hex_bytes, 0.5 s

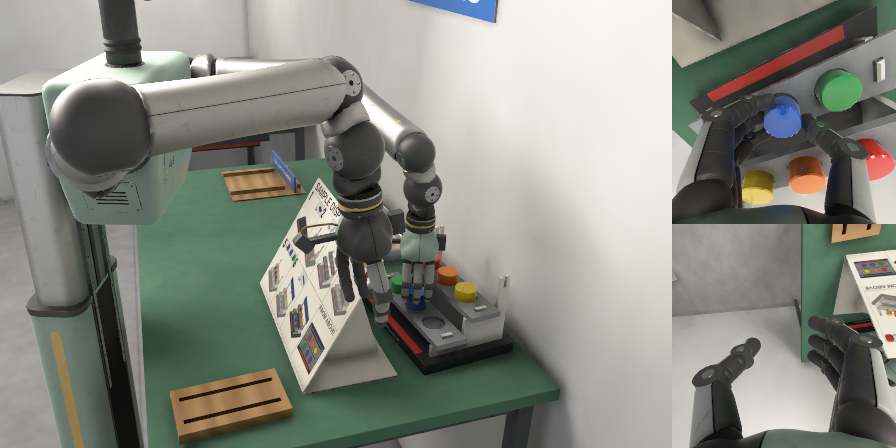R 55 486 772, 13 99 4, -28 0 96, 55, tips 0 -37 145, 23 35 147, 0 36 147, -23 35 146. L 177 701 1158, 1 100 0, 11 0 99, 39, tips 0 28 145, 23 -18 145, 0 -29 147, -23 -21 145. Base. Camera 1617, 0 43 90, 100 -1 0

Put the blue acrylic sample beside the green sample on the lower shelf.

8008008008008008008ED8008008008008008008008008008008008008067FA883800800800CE1800800800800800800800800800800800800800800800
